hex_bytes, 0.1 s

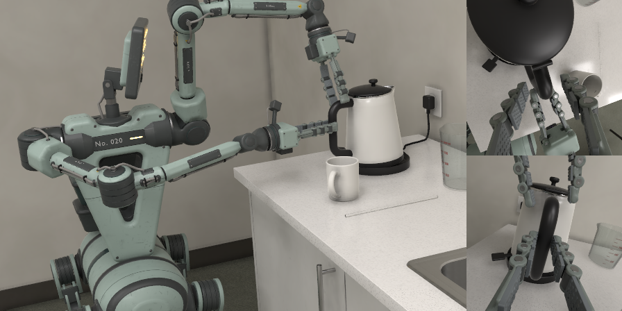R 210 500 1884, 91 0 42, 42 0 -91, 22. L 244 429 1906, 20 95 -25, 33 -31 -89, 53. Camera 642, -2 28 96, 100 8 0

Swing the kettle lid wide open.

800800800800800800FFF86080F72F8628488748B6
